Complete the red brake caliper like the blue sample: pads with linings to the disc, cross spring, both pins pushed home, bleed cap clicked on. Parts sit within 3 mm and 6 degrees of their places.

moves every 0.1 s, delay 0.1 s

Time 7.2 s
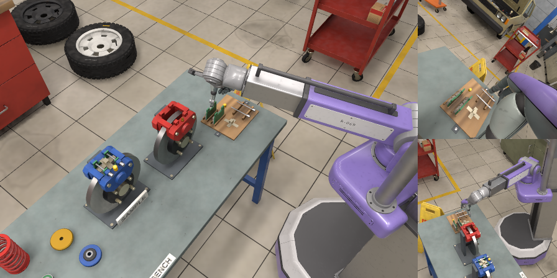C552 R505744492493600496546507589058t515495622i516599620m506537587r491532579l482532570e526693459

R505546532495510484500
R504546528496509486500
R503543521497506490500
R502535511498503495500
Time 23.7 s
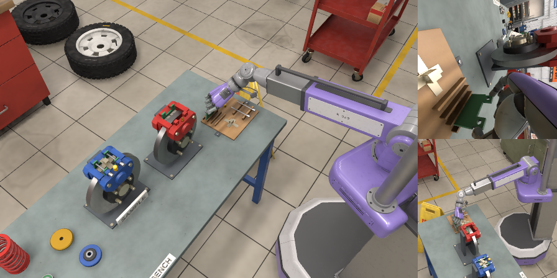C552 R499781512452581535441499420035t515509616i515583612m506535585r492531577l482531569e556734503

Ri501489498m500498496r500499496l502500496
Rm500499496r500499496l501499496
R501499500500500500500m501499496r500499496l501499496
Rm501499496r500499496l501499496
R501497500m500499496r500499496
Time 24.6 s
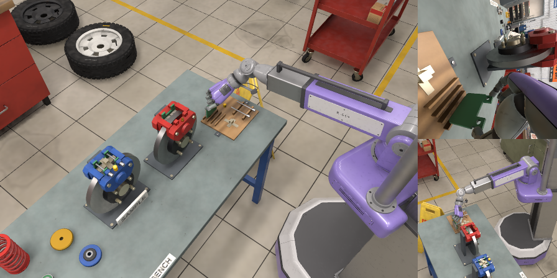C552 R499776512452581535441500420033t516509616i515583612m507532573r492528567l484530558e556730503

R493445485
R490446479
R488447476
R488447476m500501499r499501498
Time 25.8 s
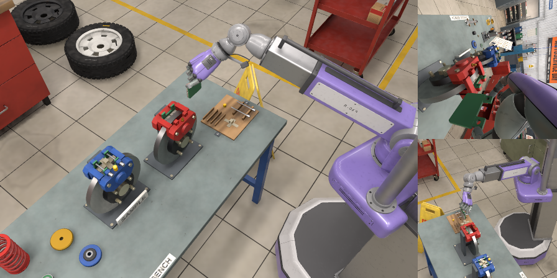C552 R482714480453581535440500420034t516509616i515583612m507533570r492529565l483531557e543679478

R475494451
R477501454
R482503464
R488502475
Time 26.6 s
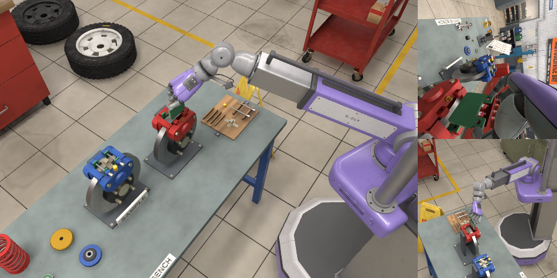C552 R469713456453581535440500420034t516509616i515583612m507533570r492529565l483531557e531677457

hold
R501500500
R500502500
R500503500501500499500
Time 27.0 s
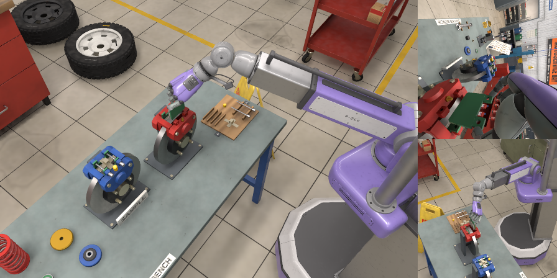C552 R469714456452581535441500420034t516509616i515583612m507533570r492529565l483531557e531677457

R500504500
R501504500
R501505500
R502504500
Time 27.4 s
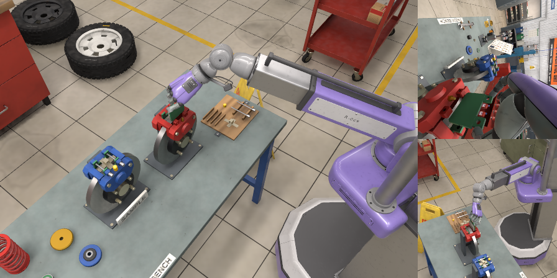C552 R468716456453581536441501420034t516509616i515583612m507533570r492529565l483531557e530679456

R502504500
R502504499
R503504499
R503504499
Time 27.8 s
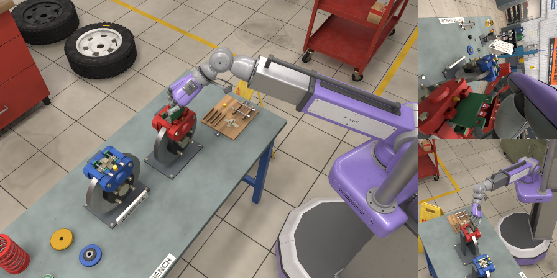C552 R469719456453581535441501420034t516509616i515583612m507533570r492529565l483531557e530681456

R503504499
R503504498
R503504499
R502504499
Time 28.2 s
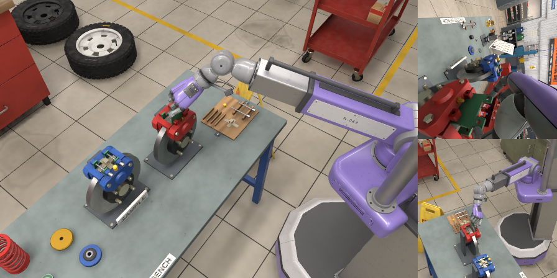C552 R469721456453581536440501420034t516509616i515583612m507533570r492529565l483531557e531683456

R501504500
R501504500
R502505500
R502505500
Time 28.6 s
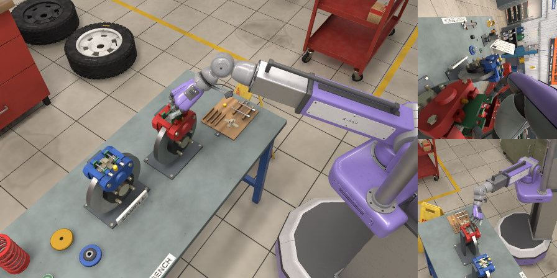C552 R469723456453581536440501420034t516509616i515583612m507533570r492529565l483531557e531685456

R501504500
R501504500
R501504499
R502504499
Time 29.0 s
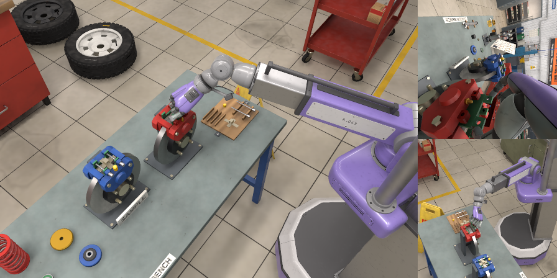C552 R469726456453581536440501420034t516509616i515583612m507533570r492529565l483531557e531687456

R501504500
R501505500
R501505500
R502504500
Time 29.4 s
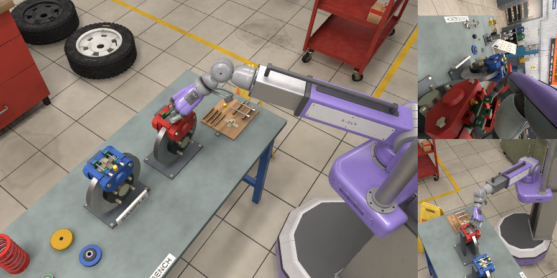C552 R469729455453581536441501420034t516509616i515583612m507533570r492529565l483531557e531689456

R502503500
R501504500
R501503500
hold
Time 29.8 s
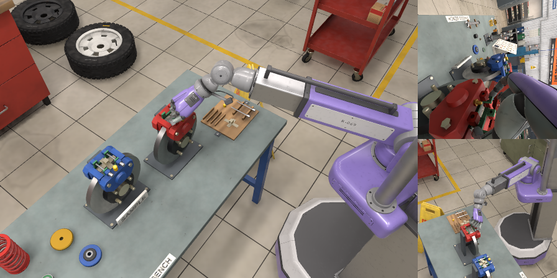C552 R469731455453581536440501420034t516509616i515583612m507533570r492529565l483531557e531692456

hold
Rt499511499
Rt500505500i501495499r500500499
R501498500t500500501i500500501r500499500
R501496500t500499501i500501501r499500500
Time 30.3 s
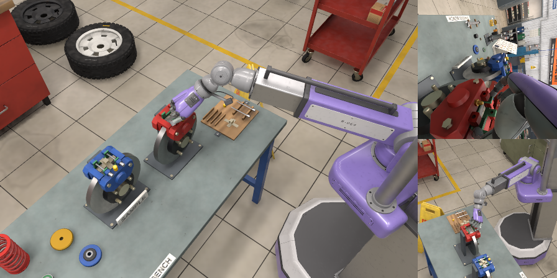C552 R470731455453581536440501420034t515508616i515583612m507533570r492529565l483531557e531692456

R501495500t500499502i500501502r500501500
R501494500t500499502i500500502r500501500
R501492500t500499503i500501503r500500499
R501485500t500497504i500504507m500500502r500500501l500500501
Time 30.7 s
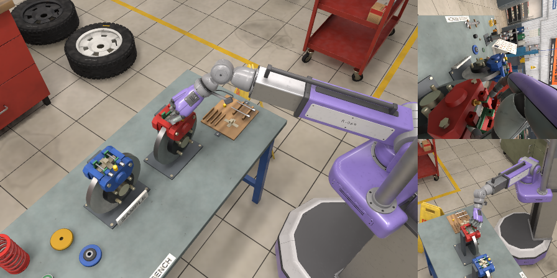C552 R469730455453581536440501420037t515506618i515585615m507533570r492529565l483531557e531691456

R501478500t499493503i500508506m500501508r500501506l500500506
R501477500t500490502i500508503m500501511r500501507l500500505
R501481500t501489500i501511499m499502511r500501504l500501509
R501489500t501490500i501511498m499503508r499501503l499501505
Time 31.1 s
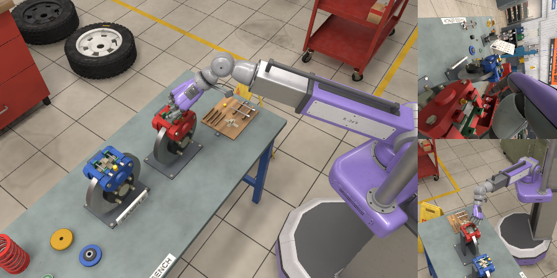C552 R469722455453581536441501420051t515498622i515594621m507533579r492530571l483531562e531685456

Rt500494500m500502506r499501503
Rt499497500r500501503l500501502
Rm500501502r500501503l500501502
Rr500501503l500501502
hold
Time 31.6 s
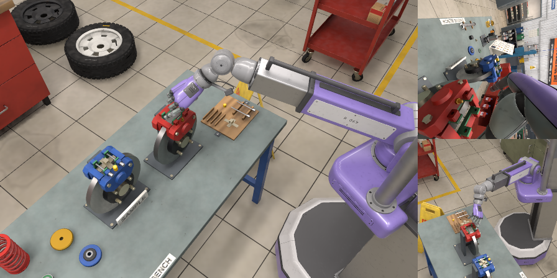C552 R469720455453581536440501420065t515490622i516603619m506536587r491531577l482533568e531682456

Rl500500501
Rl500500501
Rl500500502
hold
Rl500500502
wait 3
R511497509500506500500t500504500i500497501
R521496518500512500500t500507500i499494502
R532497526499519500500t500510500i499491503
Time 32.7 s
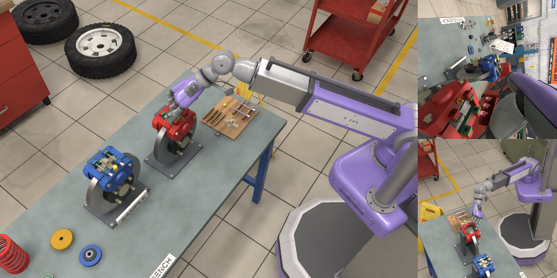C552 R471720457454581537438501421064t515491622i516603619m506536587r491532578l482532570e532682456

R537500532499524499500t500510500i500490503
R540507535499528499500t500510500i500490502
R540514535500529499500t500511500i500490502
R537522532500529499500t500510500i500490501
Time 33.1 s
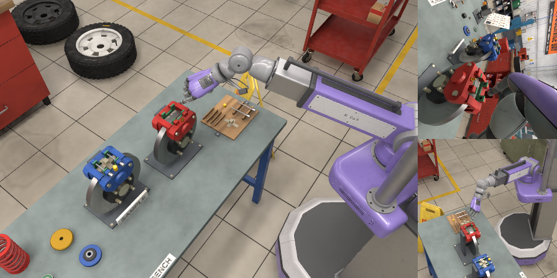C552 R485721470469582548417500445045t515503622i515591622m506536587r491532578l482532570e546683456

R534529530499530499500t500508500i500490501
R530537528499529500500t500506500i500494500
R526542524500528500500t500504500i500496500
R523545521500527499500t500505500
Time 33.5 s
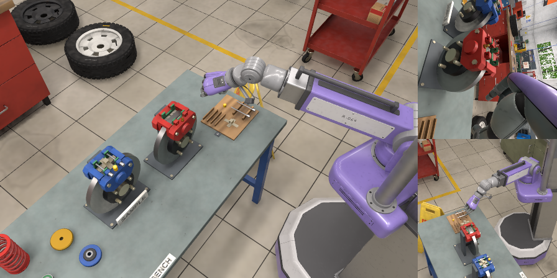C552 R500733483491583555401500483029t515514622i515579623m506536587r491532578l482532570e555693455

R522547520499526499500t500505500i499500500
R521548520499525500500t500501500i500499500
R521548520500525500500t500500499i500499500
R521549519500525500500t500501500i500501500
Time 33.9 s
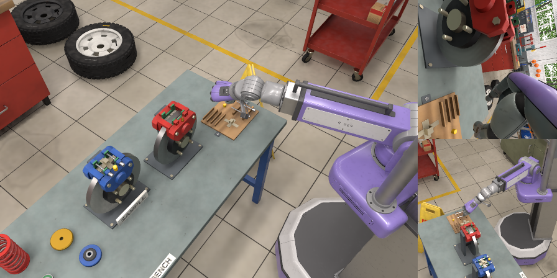C552 R510752491511584553402500520023t515519622i515578623m506536587r491532578l482532570e556708455

R520549519499524500500t500502500i499500500
R517549517499522500500i500501500
R514547514500517500500i500501500
R509538508500510500500i500498500
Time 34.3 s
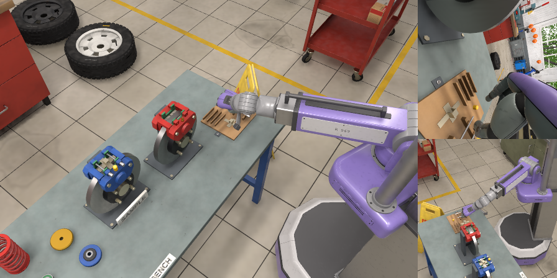C552 R518773499527585545414500552022t515520622i515578623m506536587r491532578l482532570e554725457

R504527502t500502500i500505500
R501514500t500507499i501500500m500499498r500499498l501500499
Rt500500499i500504500m500499500r500499500l501500500
Rt500498500i500499500m500500501
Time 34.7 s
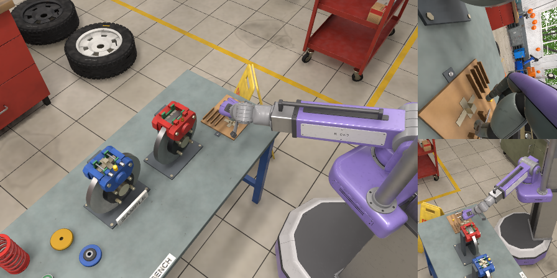C552 R520785501531585543419500559020t515523622i515580623m506536586r491532578l482532570e553735458

Rm500501501l500500501
Ri500496500
Ri500499500r500500499
hold
Ri499500500
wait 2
Ri500499500
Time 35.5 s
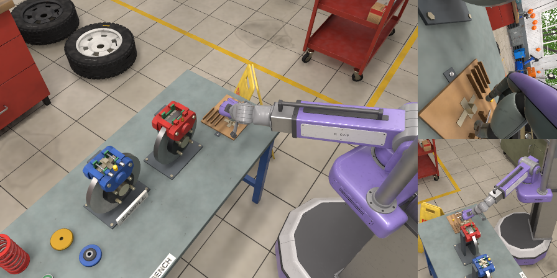C552 R520785501531585542419500559021t515521622i515578623m506537587r491531578l482532570e552735458

Ri500504500
Rt500506499i500501500m500499499r500500498l501500499
Rt501511498i501495500m500498496r500499496l501499497
Rt501513497i501490500r500499496l502499496
Rt500495501i500504500m500500501r500500501l500501502
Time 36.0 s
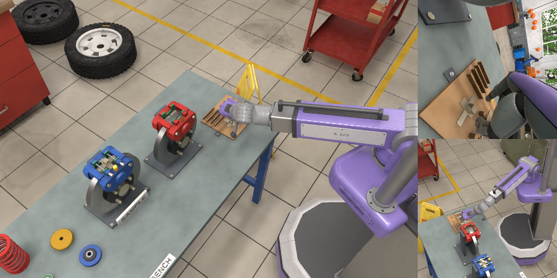C552 R520785501531585542419500559012t516529621i515576623m506535585r492531576l482531568e552735458

Ri499505500m500501503
Ri499501500
Rt499500500i500492500
Rt500508498i501487499m500499497r500500497l501500498
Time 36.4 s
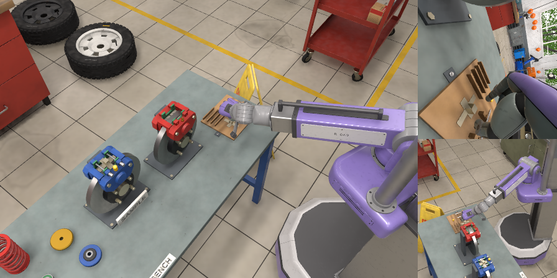C552 R520785501531585542419500559019t515522622i515576623m506536587r491531578l482532570e552735458

Rt500499500i500499500m500501500r500501500l500500501
Ri500504500m500501501
Rr500500501
hold
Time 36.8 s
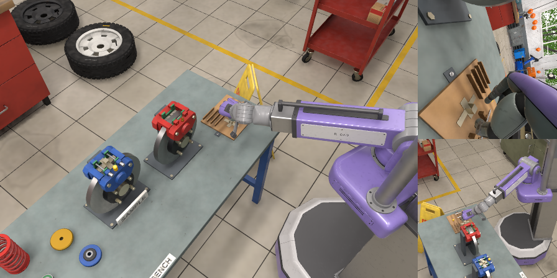C552 R520785501531585542419500559017t515523622i515573623m506537587r491532578l481532571e552735458

R501500500t500502500i500496500
R501506500t500505500i500494500
R501513500t500505499i500494499m500499499r500500499l501500499
R500516501t500501500i500498500m500499500l501500500
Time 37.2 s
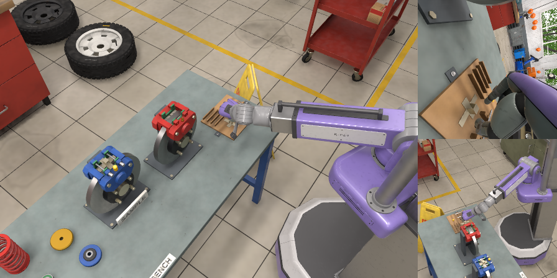C552 R520786501531585542419500559014t515524622i515570623m506537587r492531578l481532571e552736458

R501514501
R501508500t500504499i500495499m500500499l501500500
R501503500t500500501i499500500m500501500
R501500500500500500500t500501500i500499500
